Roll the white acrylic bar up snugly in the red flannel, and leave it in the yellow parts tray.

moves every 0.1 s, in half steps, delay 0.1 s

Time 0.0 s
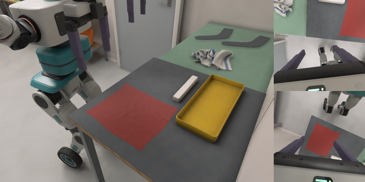C538 R464570380500600500540500591128e392516363 L499565473500600500460500408128e480510545

hold
B503500495
B509500482
B518499466
R500502497 L502502496 B526499451
R499502496 B532499441
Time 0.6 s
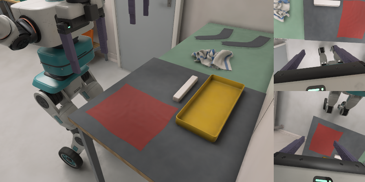C538 R461570373500600500547500588128e389516361 L502565463500600500453500412128e486510538

L500500497 B535498435
B535498434
B533498438
B528498447
B521499459
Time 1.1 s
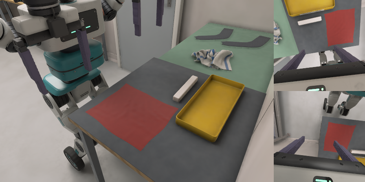C538 R449570349500600500567500574128e376516355 L510565426500600500433500425128e513510504

B512500475
R500498503
R502498503 L501500504
hold
hold
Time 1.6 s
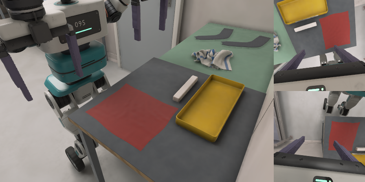C538 R445570344500600500571500570128e371516354 L511565418500600500429500430128e519510491

hold
hold
hold
R514514495502514499460 L516516498498514501460
R531528488503530498460 L536536496498530501460
R548542480503544498460 L557554493497546502460
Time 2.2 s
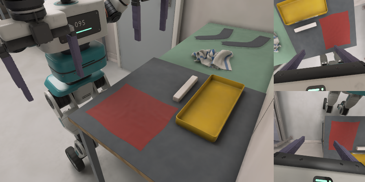C538 R446571343501600500574499567128e372516354 L512566417500600499426499433128e521511491

R558552478506556498500 L566564492494556502500
R562558477506562498460 L572574490493562500460e539554509
R565562473505564496460e552524487 L575578491493566500477e535552507
R566562472506566495460e555532487 L575580491493568500500e531554505
R567562474508566497460 L572582490492568499500e528556505
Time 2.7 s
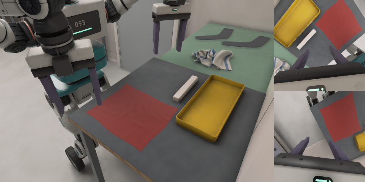C538 R461585337503600505598496521088e386520351 L530584415496600496402495480088e531525492

R567562474509566499460 L569586492490568497500e527558503
R567562474509566499474e563548492 L566584492489568498500e523554501
R564560476510562500500e561554493 L556578492490560497500
R560556477508558501500 L543570494492550496500
R550544481506548501500 L529554496493540497500
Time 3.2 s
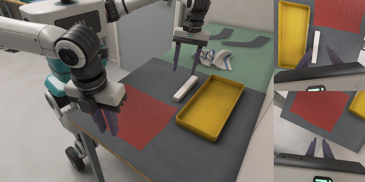C538 R479602330507599511591498459026e404532349 L548607412492599491409497542065e537540492

R537532486504536499500 L520540498493530497500
R519516492502520499500 L510522497496516498500
hold
R500500500 L500500500
hold
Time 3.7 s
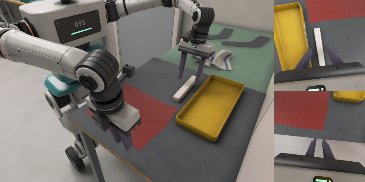C538 R487610326510599512576500435026e413538350 L553617412491599489421500562065e539546492

L500502500
L498514501
L498528501
L500536503
L498538501
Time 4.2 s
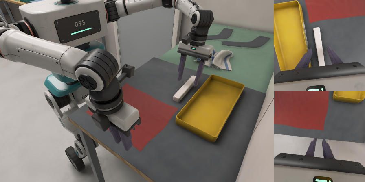C538 R487610326510599512576500435026e413538350 L553620412491599489421500561065e539547492

L498528501
L500518500500500500460
L502512499500500500460
L500508500500500500460
L500504500
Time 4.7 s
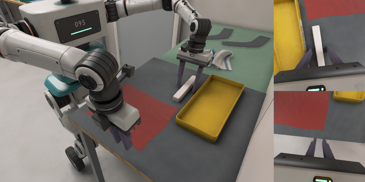C538 R487610326510599512576500435026e412538350 L553627412491599489421500561065e540550492

hold
L500500500500500500460
L500500500500500500470
hold
hold
L490484493e496486495
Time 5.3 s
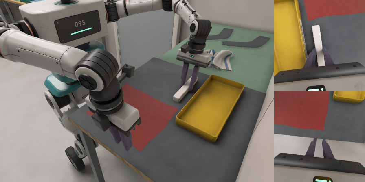C538 R487610326510599512576500435026e412538350 L553627412491599489421500561030e540551492

L476468483
L454460467
L434464454500502500500
L419472443e487478451
L409482435500502500500e482478441
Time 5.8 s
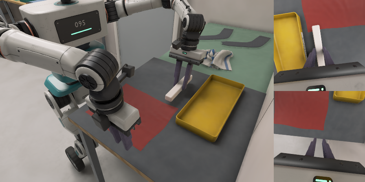C538 R487610327510599512576500435026e413538350 L541620404492599489421500562030e538546487

L406488432e479484436
L408494433498502501500e476490433
L406500435498504501500e472496431
L406508435e466498426
L408518433498502501500e462502426
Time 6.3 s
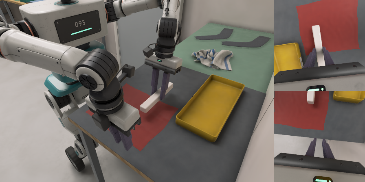C538 R487610327510599512576500435026e413538350 L515618386491599490423500564030e532543469

L414524439
L440524457
L468520479
L489514491
L495516496500502500520
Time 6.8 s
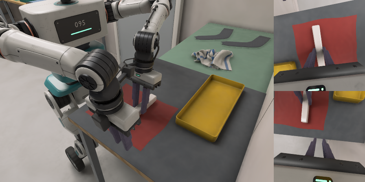C538 R487610326510599512576500435026e413538350 L498624374491599489423500564030e523545454

L499514498
L500508500500500500500
L500502500
hold
hold
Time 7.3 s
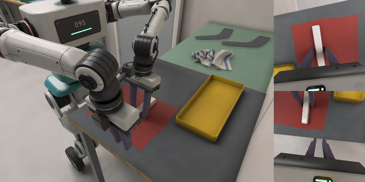C538 R487610327510599512576500435026e413538350 L498627374491599489424500565050e523547453

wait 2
R506502505 L501484502
R515506514 L506466501
R522510524 L527454500
R528514529 L554456500500500500476e504480516
R537522537 L582470500498500501500
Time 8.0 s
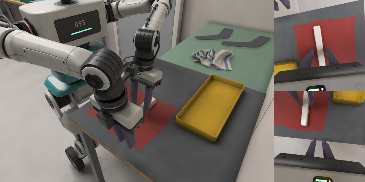C538 R490611329510599512576500435026e415539351 L500621374491599489424500565050e523544454

R546528546 L600488502
R546536546 L604512501
R539540541 L596528500
R526540526 L566536499
R515534514 L534534500499500498500
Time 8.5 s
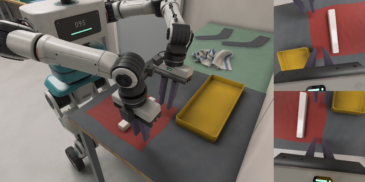C538 R501620341510599512576500435026e424543356 L525620374490599489424499565026e526548456

R506520505 L512520499
L504506499
L500500500
hold
R499502498 L500502500
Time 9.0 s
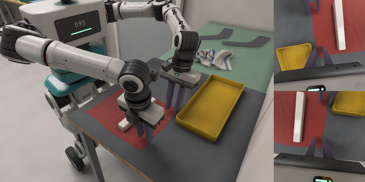C538 R503624342510599512576500435026e425546356 L530624374490599488424500565026e527552456

R500514497 L502514499
R503526498 L502526499e499508496
R503524498 L500526497e499508498
R502516499 L499516498e500504503
hold
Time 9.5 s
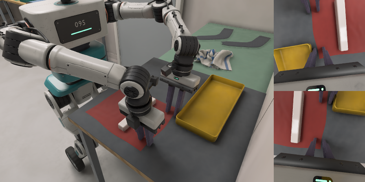C538 R504628342510599512576500435026e426548356 L530629374490599488424500565026e527553456

R498502501500500500474 L498504501500500500474
R490502510 L490504507
R483502514 L483504514
R487502512 L487504512
hold
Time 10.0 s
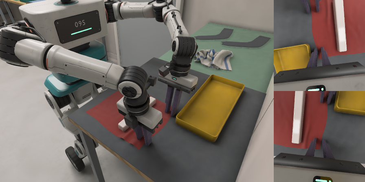C538 R502629344510599511576500435026e424547355 L528629375490599488424500565005e528552457

L500506503501500502500
hold
hold
hold
R494478502498500497500e486472498 L493480507499500498500
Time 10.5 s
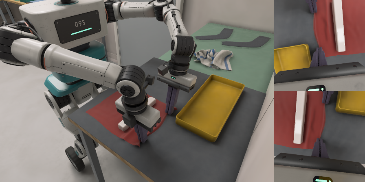C538 R501629344510599512576500435002e423546354 L528629375490599487423501564002e528552458

R487454509495500494500 L485456513495500494500
R476436518492500489500 L477438519491500487500
R465440527487500485500 L467440526488500484500
R454452536484500482500e411440483 L455452537486500483500e511442559
R447466543483500480500e408452485 L448466545484500482500
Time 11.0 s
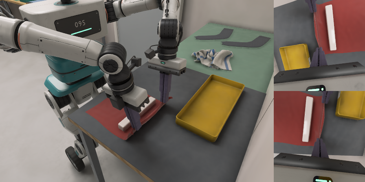C538 R495616349520598503575486436002e411532352 L522616381500598479424514564002e531543467

R444486545483498480500e416470486 L447486546485500479500
R446508544484498482500e428492483 L448508545485500479500
R454528538484500482500e446512480 L455526537485500479500
R465536530484500482500e462526478 L464536529484500482500
R477536519488500484500e478524484 L477536519488500487500
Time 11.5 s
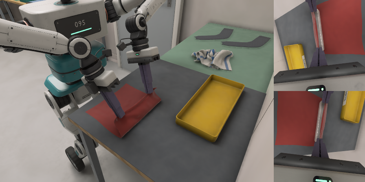C538 R481617360539591487571461441002e390526348 L508617392520591463429539559002e531532478

R488528511492500489512e491514491 L487528512492500489512
R495518506 L494516505
R498506501499500498500 L498506501499500498500
R500500500
hold
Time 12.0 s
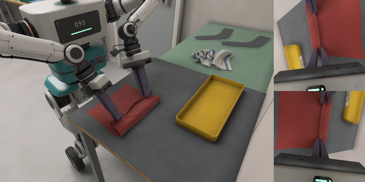C538 R479622363546587482567453443006e387530345 L506622394526587458432547556014e531532476

hold
R498500501 L498500501
R490498507 L490498507
R484494512500500503540 L485494513501500502540
R487482509507500510540 L488482511509500509540
